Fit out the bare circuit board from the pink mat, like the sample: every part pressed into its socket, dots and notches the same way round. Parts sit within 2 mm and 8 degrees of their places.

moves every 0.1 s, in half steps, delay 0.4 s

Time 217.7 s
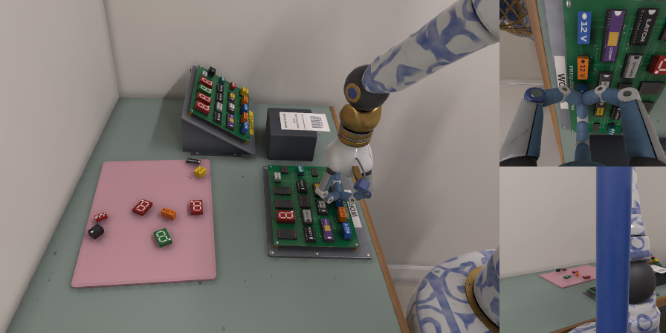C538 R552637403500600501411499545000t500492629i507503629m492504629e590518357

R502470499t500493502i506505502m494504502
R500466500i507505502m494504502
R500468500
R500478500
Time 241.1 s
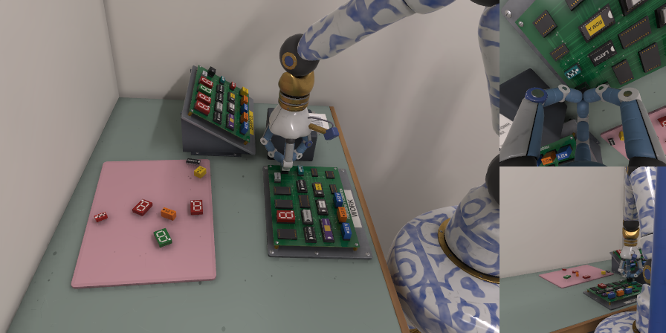C538 R526636427500600500412500452004t500490632i508505632m491505632e579523388

R500530500t500504499i493496497m506496497
Rt500505499i493496497m508495497
Rt500504500
hold
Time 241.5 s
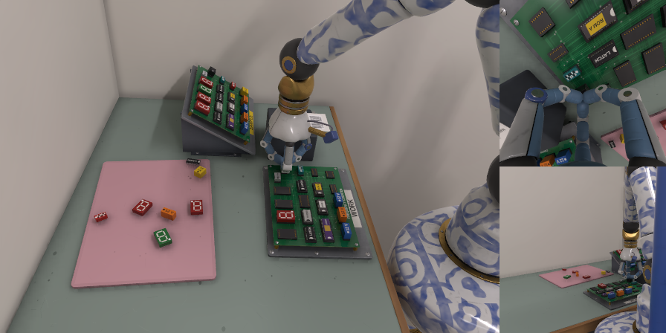C538 R526638427499600501412500452003t500491631i508504631m492505631e578524389

R500524500m507496498
R500508500t500501501i498499500m504497499
R500492500t500496503i503502503m499500502
R500480500t500493503i507504503m495503503
R502470499t500493502i507504502m494503502
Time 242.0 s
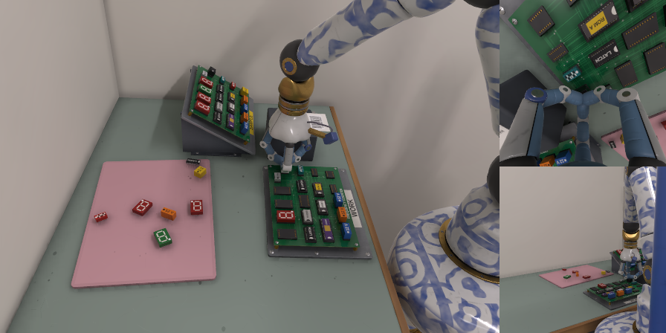C538 R526638427499600501412500452000t500492629i506503628m492505629e578524389

R502466499i505503502
R500466500
R500478500
R500492500
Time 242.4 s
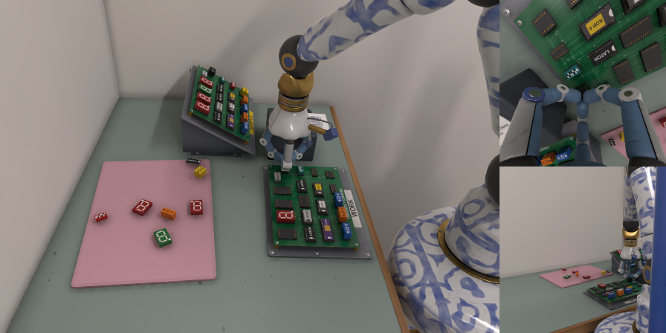C538 R526635427500600501412500452008t500487632i510506631m490506631e579523388

hold
hold
R485490492503492501500t500498500i502501500m498501500
R465478484504484501500
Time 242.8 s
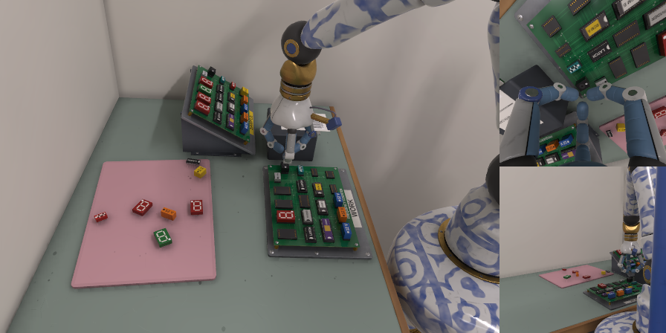C538 R526630427500600500412500452015t500484632i513508633m487507632e582522387

R443476472505478503500e484506482
R421480465506472504500
R406486457506466506500
R400490452507462508500
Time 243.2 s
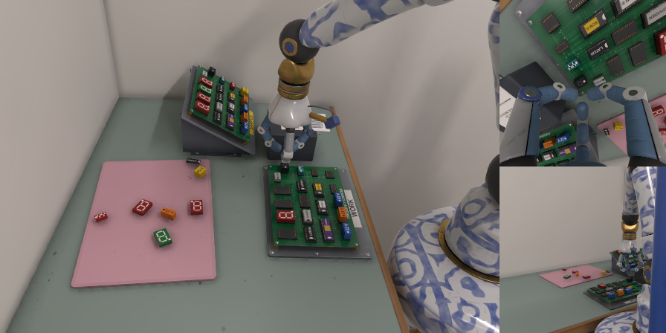C538 R524628426499600502414500449017t500483632i514508633m486508632e583521387

R398494451507462508500
R396496452507462508500
R394500452506462511500
R394502452504462511500
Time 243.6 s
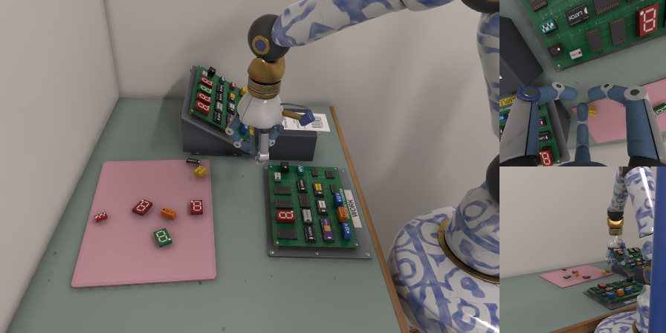C538 R507624418496600505428501431019t500483632i515509633m485508632e577524384

R396504452504462511500
R396506452504462511500
R396510452504462511500
R395514454502462512500
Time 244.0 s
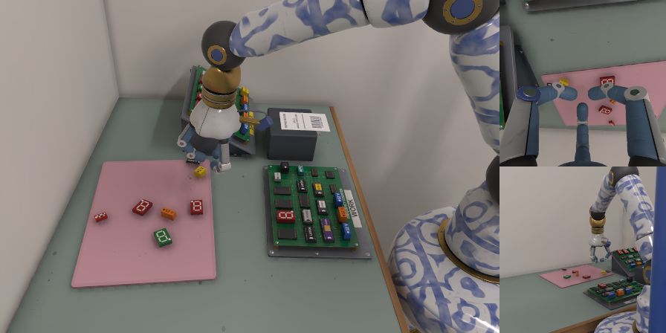C538 R484624407488599508450501414019t500483632i515509633m485508632e567530382

R395518456502462512500
R400522457501462515500
R409530460500466513500
R424534468499470511500
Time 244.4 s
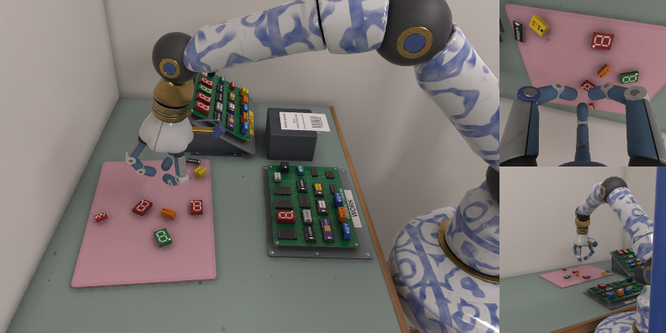C538 R462625396480598506476501403019t500483632i515509633m485508632e555541381

R449536479499478509500
R472532490498484507500
R487520498
hold
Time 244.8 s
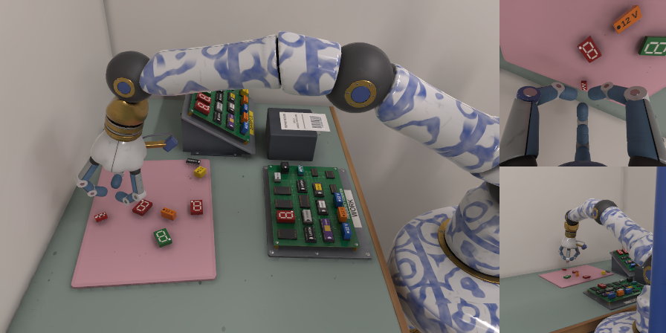C538 R442631387472596500502500400019t500483632i515509633m485508632e542560382

hold
hold
hold
hold
